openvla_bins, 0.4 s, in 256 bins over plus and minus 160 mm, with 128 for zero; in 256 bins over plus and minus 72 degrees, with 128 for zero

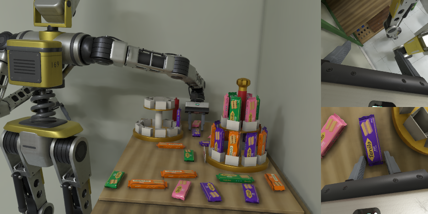R 165 97 1585, -7 97 -23, -100 -6 6, 46. L -488 81 1616, 54 84 -8, -73 41 -55, 110. Base. Camera 1292, 4 -98 -20

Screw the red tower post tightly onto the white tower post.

127 110 126 129 126 128 107 128 128 128 128 128 128 255 128 128 128
